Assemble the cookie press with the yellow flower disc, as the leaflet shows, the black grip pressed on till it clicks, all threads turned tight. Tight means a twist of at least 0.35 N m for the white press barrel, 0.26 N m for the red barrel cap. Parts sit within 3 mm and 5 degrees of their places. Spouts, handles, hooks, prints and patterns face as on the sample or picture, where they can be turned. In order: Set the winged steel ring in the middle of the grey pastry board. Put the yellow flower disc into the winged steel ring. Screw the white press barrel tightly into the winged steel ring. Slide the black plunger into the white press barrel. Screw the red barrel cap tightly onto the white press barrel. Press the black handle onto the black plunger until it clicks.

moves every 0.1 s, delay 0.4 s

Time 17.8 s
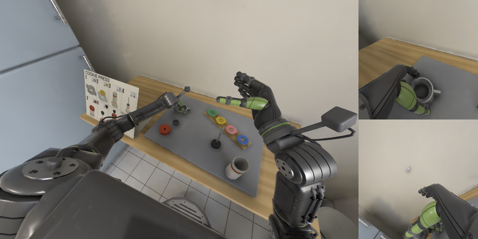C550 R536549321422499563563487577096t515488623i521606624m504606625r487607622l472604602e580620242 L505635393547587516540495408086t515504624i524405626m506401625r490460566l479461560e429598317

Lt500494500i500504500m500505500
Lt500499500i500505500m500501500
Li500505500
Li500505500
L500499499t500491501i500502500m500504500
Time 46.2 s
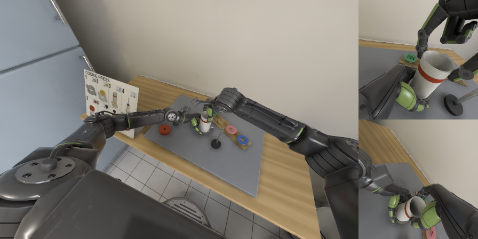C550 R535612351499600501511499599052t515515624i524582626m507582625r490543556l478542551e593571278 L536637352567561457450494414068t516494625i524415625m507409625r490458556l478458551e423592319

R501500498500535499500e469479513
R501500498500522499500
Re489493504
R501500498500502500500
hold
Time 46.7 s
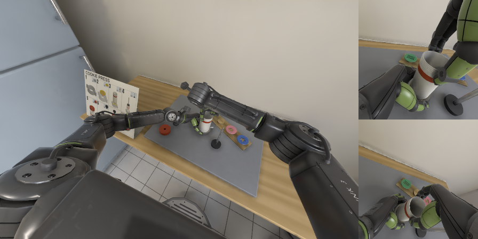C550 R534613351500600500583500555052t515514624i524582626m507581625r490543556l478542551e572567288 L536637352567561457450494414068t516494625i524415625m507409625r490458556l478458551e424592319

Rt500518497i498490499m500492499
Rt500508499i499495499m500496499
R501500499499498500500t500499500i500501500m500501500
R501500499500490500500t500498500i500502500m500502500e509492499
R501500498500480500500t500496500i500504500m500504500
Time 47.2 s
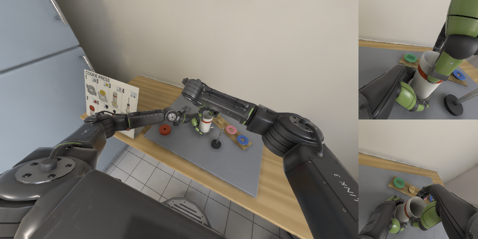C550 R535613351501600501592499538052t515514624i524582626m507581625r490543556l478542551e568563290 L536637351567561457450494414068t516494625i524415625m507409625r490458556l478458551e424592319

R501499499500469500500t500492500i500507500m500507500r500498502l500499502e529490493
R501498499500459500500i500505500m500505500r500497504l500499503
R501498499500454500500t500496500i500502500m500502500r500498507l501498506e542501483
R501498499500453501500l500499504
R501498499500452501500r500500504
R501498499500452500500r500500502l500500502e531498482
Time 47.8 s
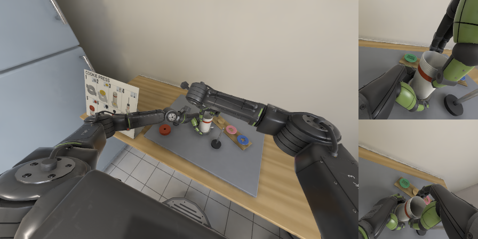C550 R535613351501600500578499562061t515509624i524586625m507586625r490543556l478542551e575560288 L536637351567561457450494414068t516494625i524415625m507409625r490458556l478458551e424592319

R501498500500454500500r500500502
R500498500500457501500r500500502
R500498500500459501500l500500502
R501498499501461501500
R501498499501462501500
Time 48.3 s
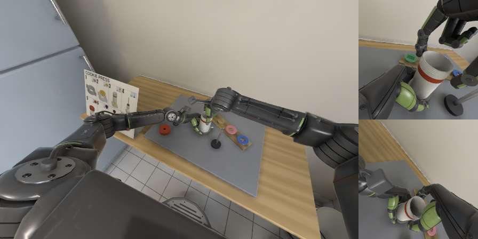C550 R535613351501600500503500600068t515505624i524588625m507588625r490541564l478540556e595560279 L536637352567561457450494414067t516494625i524415625m507409625r490458556l478458551e423592319

R501499500500461500500l501499501
R500499499500460499500
R500499498500459500500
R500499498500455500500
R500498499500456500500
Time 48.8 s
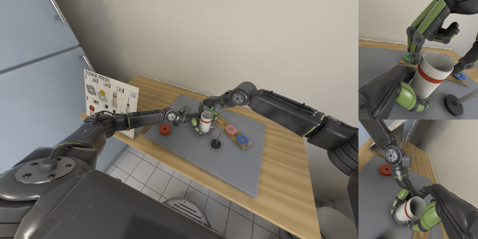C550 R535612351499600500433499575068t515505624i524588625m507588625r490541566l478540559e599561275 L536636352567561457450494414067t516494625i524415625m507409625r490458556l478458551e423592319

R499498499500464500500
R500499498500476499500
R501499498500489499500
hold
hold
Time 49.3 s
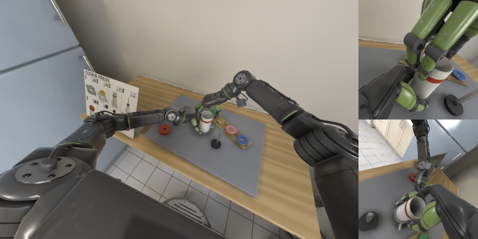C550 R535612352499600499400499506068t515505624i524588625m507588625r490540566l479539560e584565284 L536636352567561457450494414067t516494625i524415625m507409625r490458556l478458551e423592319

Lt502465494i498519498m500519498
R501499498501501500500t500511500i500490500m500489500
R501499498500503500500t500512500i500488500m500488500
R501499498500508500500t500511500i500488500m500488500e510499497
R501499498500516500500t500499500i500500499m500499500
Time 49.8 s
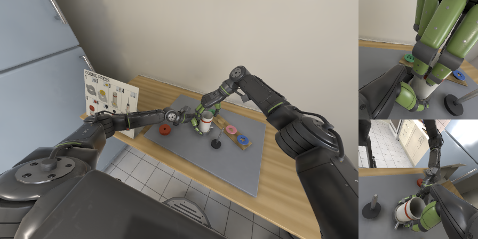C550 R535612352499600499401499485068t515505624i524588625m507588625r490540566l479539560e576563288 L536636351567561457450494414067t516494625i524415625m507409625r490458556l478458551e423592319

R502499499500526500500t501506499i499498499m500498499l500500499
R503500499500538500500t501514498i499495499m499495498r500500497l500500497
R503499499501544500500t501518498i499492500m499491498l501500497
R502499498501544500500t501516498i499491500r500500497e531491482
R501499499501542501500t501516498i499489499m500489498r500500497l501501497
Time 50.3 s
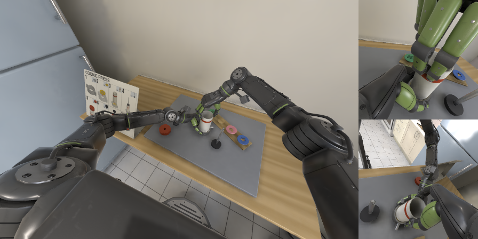C550 R535612351500600499400500497054t515511625i524580626m507581626r490540566l479539560e581563285 L536636351567561457450494414067t516494624i524415625m507409625r490458556l478458551e424592319

R501500499500540501500
R501500499500539500500r500500497e505501496
R502500499500540500500r500500497l500500498
R502500499500542500500
R502499499500544500500t500517498r500501497l500500498
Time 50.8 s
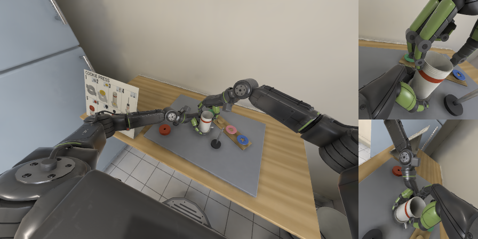C550 R535612352500600499424500565052t516514624i524581625m506582625r490540562l479539556e598562277 L536637352567561457450494414067t516494624i524415625m507409625r490458556l478458551e423592319

R501500499501547500500
R501500499501548500500
R501499499500549500500t499518497r499501499l500501499
R502499499500549500500
R502499498500548499500e459501517
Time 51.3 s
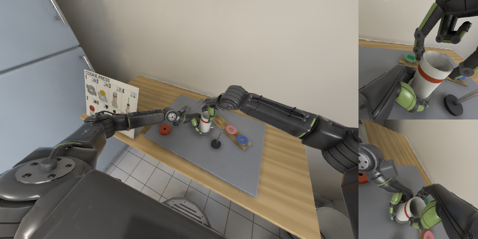C550 R535612352499600499490501599052t516514624i524581625m506581625r491540558l479540553e597561278 L536637352567561457450494414067t516494624i524415625m507409625r490458556l478458551e423592319

R502499497500545499500i499492499m500492498r500501499l500501499e459492516
R502499498500537499500
R501499498500525500500
R501499498500512500500
hold
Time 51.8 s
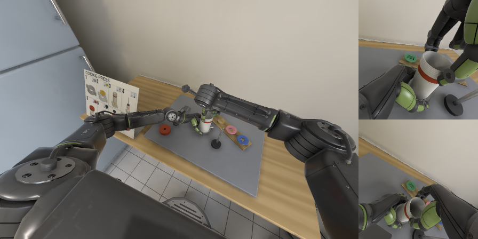C550 R535613351499600500577501564052t516512624i524579625m506580625r490542557l479541552e575562288 L536637351567561457450494414067t515494624i524415625m508409625r490458556l478458551e424592319

hold
hold
R501499498500498500500t500511499i499495500m500495499e502495500
R501499498500495500500t500502500i500499500m500499500e505497499 Lt503465495
R501499498500485500500t500498500i500502500m500502500e512498498
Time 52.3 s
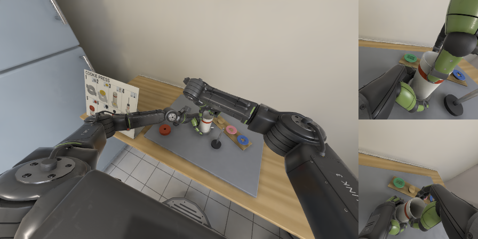C550 R535613351499600500593501537052t515512624i524579625m507580625r490542556l478541551e568563290 L536637351567561457450494414067t515494624i524415625m508409625r490458556l478458551e424592319

R501499499500475500500t499497500i500504500m500504500
R502499499500464500500t498494500i500508500m500507500r500499502l500499501 L501499498
R501499499500455501500r500497503l501497503
R500499499500451501500t499496500i500504500r500498506l500499504e541495483
R500498499501451500500t500499500l500499503
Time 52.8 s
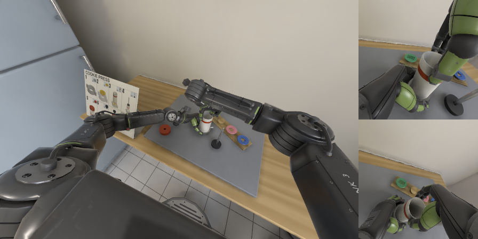C550 R535613351499600500587501550056t516510624i524581625m507581625r490542556l478541551e571561289 L536637351567561457450494414068t516495624i524415625m508409625r490458556l478458551e424592319

R500498498501452500500t500501500r500500503l500501504
R499499498500452501500r500500502e528499483
R499499498500454501500r500500502l500500503
R500498499501456501500r500500502e514495491
R500498499501459501500r500500502 Le502498502
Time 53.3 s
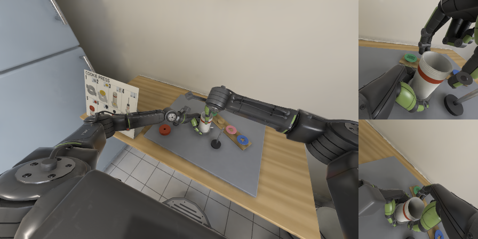C550 R535613352500600499523501597068t515505624i524588625m507587625r490540562l478540555e590559282 L536637352567561457450494414068t516495624i524415625m507409625r490458556l478458551e423592319

R500497500501461501500r500500502l501500501
R500498499500461501500r500500502l501500501
R500500499500461500500
R499499499501460500500
R499499498501457500500
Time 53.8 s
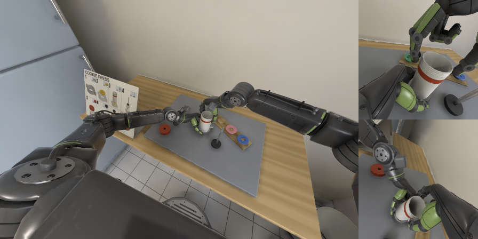C550 R535612351500600499446501584067t515506624i524588625m507587625r490540564l478540558e599558276 L536636351567561457450494414067t516495624i524415625m507409625r490458556l478458551e423591319

R500499498500455500500
R500499498500460500500
R500498498501468500500
R501498498501481500500
Lt504465495
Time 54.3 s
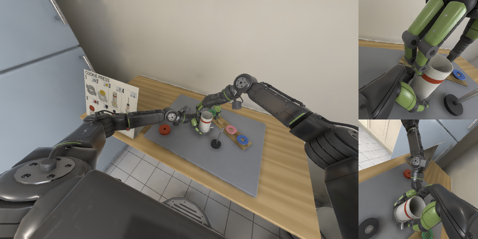C550 R535612352500600499403500524067t515506624i524588625m507587625r490540566l479540559e591564280 L536637351567561457450494414067t516495624i524415625m507409625r490458556l478458551e423591319

hold
hold
R501499499500502500500t500504500i500496500m500496500
R500499499500505500500t500512500i500488500m500488500
R500499498500512500500t500512500i500488500
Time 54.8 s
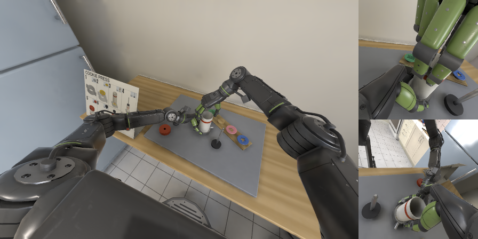C550 R535612352499600499401499485067t515506624i524588625m507587625r490540566l479540559e577563287 L536637351567561457450494414067t516495624i524415625m507409625r490458556l478458551e423591319

R501499498500521500500t500511500i500488500e526502489
R503500499500534500500t501503500i499500500m499499500
R503500499500543500500t502510499i499497499m499496498r500501498l500500499
R502500498501544500500t503517498i498494499m499493498r500500497l500500497e534493481
R502500499501542500500i499491499m500491498
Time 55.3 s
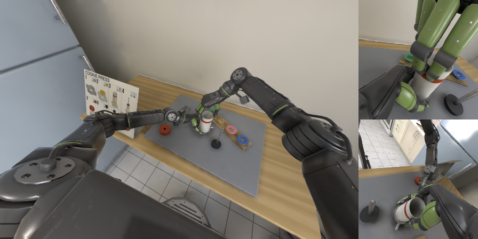C550 R535612352499600499400499498054t514512625i525580626m507580626r490540566l479540559e580564286 L536637351567561457450494414068t517495624i524415625m507409625r490458556l478458551e423591319

R501499499500540500500t501517498i499489499m500489498r500500497
R501500499500538501500r500500497l501501498e508495495
R501500499500538501500l501501498e503505497
R501500498500541500500t500517497r500500497l501501498
R501500498500543500500l500500498
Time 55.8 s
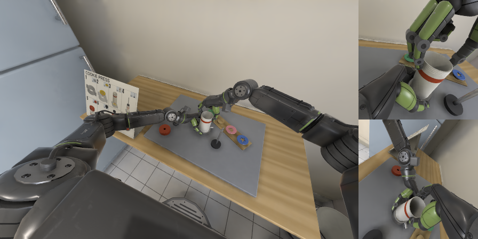C550 R535613352500600499425500566052t516514624i524581625m506581625r490540563l479540557e597561277 L536637351567561457450494414067t517495625i524415625m507409625r490458556l478458551e423591319

R501500499500545500500
R501500499500547500500t499517498r500501497l500500498 Lt502465495
R501499499500549500500
R502499499500549500500e462502520
R502499499500548499500m500491498r499501499l500501499
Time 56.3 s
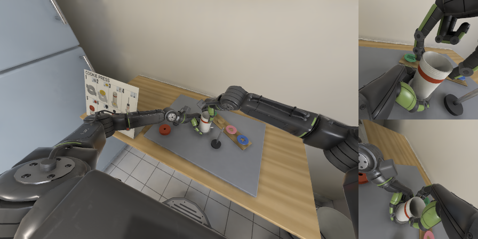C550 R535613351499600499490501599052t516513624i524581625m506580625r490540559l479541554e598560277 L536637351567561457450494414067t517495625i524415625m507409625r490458556l478458551e423591319

R502499498500548499500
R501499497500541500500e463501512
R501499497500531499500i499492499r500502499e470494509
R502499498500518499500t501519497e481492506
hold
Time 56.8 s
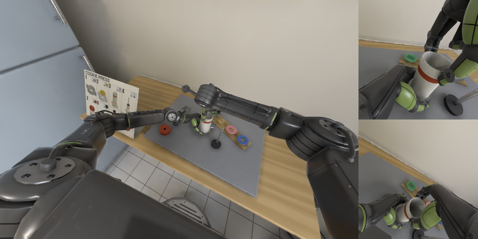C550 R535613352499600500571501571052t515512624i524579625m506579625r490541557l479541552e581562286 L536637351567561457450494414067t516495624i524415625m507409625r490458556l478458551e424591319

hold
R501499498500500500500
hold
R501499499t501516498i499493499m500493498
R501499499500498500500t500507500i499497500m500497500
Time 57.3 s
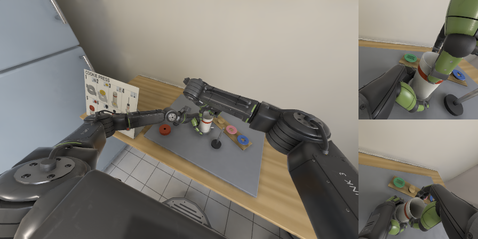C550 R535613351499600500593501538052t515512624i525579625m507579625r490543556l478542551e569560290 L536637351567561457450494414067t516495624i524415625m508409625r490458556l478458551e424591319

R501499499501496500500t500499500i500501500m500501500
R501498498501488500500t500497500i500503500m500503500
R501499499500477500500t499496500i500505500m500505500
R501499500500466500500t499494500i500508500m500508500r500498504l500499501
R501499499500457501500m500506500l500498505e537493488
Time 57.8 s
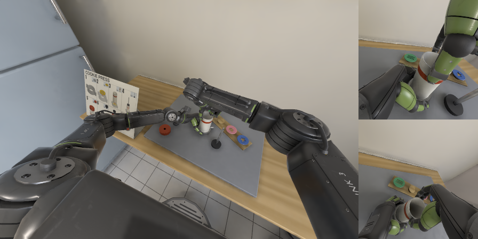C550 R535613351499600500592501538053t515511624i524579625m507579625r490543556l478542551e568560290 L536637351567561457450494414067t516495624i524415625m508409625r490458556l478458551e424591319

R501499498500453501500t500498500i499504500r500498507l500499504
R500499498500452500500t501501500i499501500l500499503
R500499499500452500500l500500502e533498482
R500499499500452501500r500500502
R500498499501454501500r500500502l501500502
